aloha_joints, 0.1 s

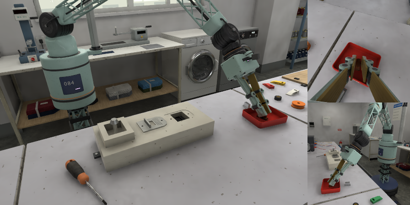R joints -40 63 72 -67 21 89, 976 659 41, 63 11 -77, 17 -98 0, 18. Torso joints 146. Camera 1455 -29 461, -82 36 -45, 43 90 -5
[-0.705, 1.105, 1.263, -1.161, 0.364, 1.556, 0.10, 0.146]

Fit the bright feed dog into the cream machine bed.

[-0.705, 1.097, 1.266, -1.152, 0.366, 1.547, 0.14, 0.146]
